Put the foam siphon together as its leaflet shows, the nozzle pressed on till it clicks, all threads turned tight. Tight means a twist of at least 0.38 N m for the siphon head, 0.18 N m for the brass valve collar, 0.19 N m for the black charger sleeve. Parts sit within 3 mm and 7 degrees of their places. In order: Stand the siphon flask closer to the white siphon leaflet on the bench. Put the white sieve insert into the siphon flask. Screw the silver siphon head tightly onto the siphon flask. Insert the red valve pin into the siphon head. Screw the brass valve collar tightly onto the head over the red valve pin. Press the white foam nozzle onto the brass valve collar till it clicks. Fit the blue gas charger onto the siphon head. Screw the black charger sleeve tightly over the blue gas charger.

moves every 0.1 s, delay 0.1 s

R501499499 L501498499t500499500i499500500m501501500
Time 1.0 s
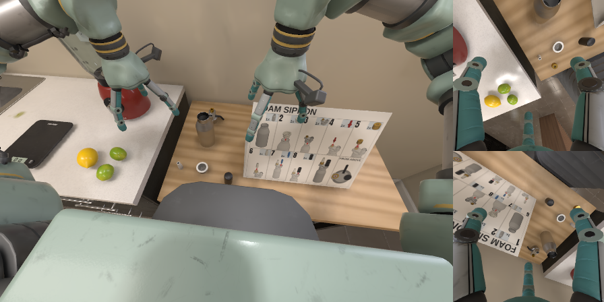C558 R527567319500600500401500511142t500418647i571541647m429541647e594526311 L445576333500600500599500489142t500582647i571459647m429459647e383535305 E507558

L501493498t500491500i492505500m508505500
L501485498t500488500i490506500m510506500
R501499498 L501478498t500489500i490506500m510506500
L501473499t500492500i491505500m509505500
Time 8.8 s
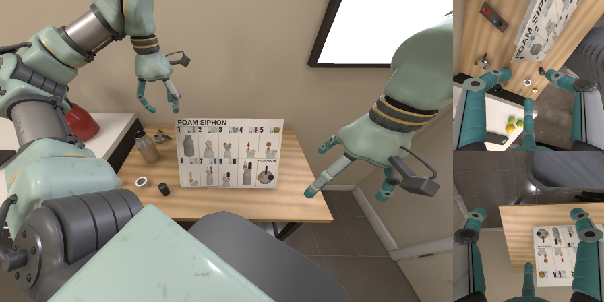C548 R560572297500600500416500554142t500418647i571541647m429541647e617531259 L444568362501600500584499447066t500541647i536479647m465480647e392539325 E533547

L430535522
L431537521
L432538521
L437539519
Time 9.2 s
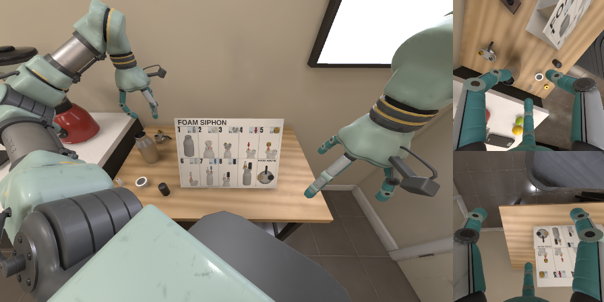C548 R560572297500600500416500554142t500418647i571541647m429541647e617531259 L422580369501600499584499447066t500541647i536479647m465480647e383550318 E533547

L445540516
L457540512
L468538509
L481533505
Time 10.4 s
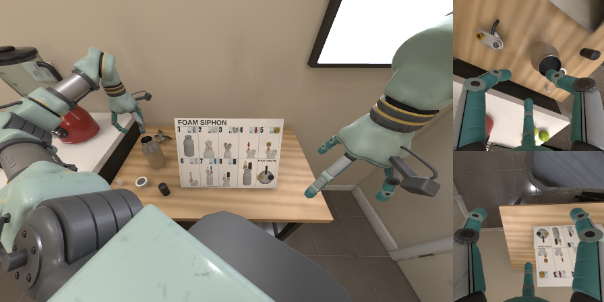C548 R560572297500600500416500554142t500418647i571541647m429541647e617531259 L404601376500600500584500446066t500541647i536479647m465480647e379559312 E533547

hold
L503490496
L507482493
L514479489
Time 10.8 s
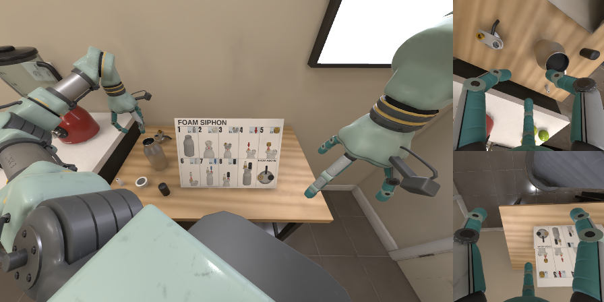C548 R560572297500600500416500554142t500418647i571541647m429541647e617531259 L404600375500600500584500446066t500541647i536479647m465480647e379559312 E533547

L521482484
L525492481
L525502481
L520511484
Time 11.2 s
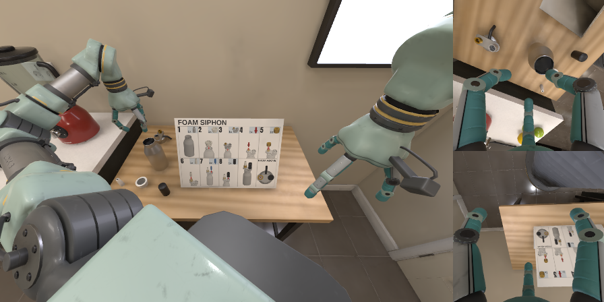C548 R560572297500600500416500554142t500418647i571541647m429541647e617531259 L411596371500600500584500446066t500541647i536479647m465480647e379558312 E533547

L513515489
L507512493
hold
hold
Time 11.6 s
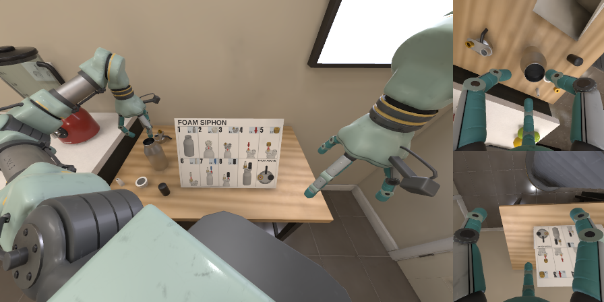C548 R560572297500600500416500554142t500418647i571541647m429541647e617531259 L415600368500600500584500446066t500541647i536479647m465480647e378559311 E533547

hold
L500498498501500500500
hold
hold
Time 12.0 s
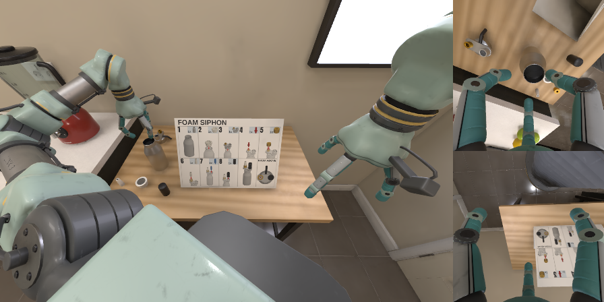C548 R560572297500600500416500554142t500418647i571541647m429541647e617531259 L415600368500600500584500446066t500541647i536479647m465480647e378560310 E533547

L505504495
L509511492
L510519492
L507523494
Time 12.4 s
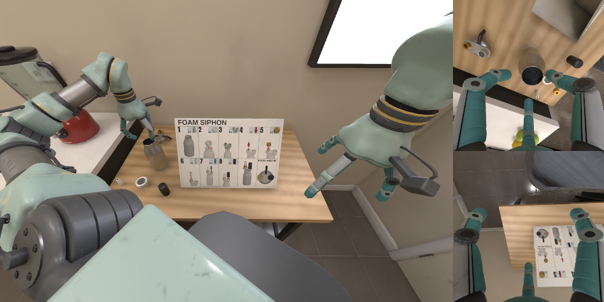C548 R560572297500600500416500554142t500418647i571541647m429541647e617531259 L416603367500600500584500446066t500541647i536479647m465480647e378560310 E533547

L504522496
L502519497
L501512498
hold
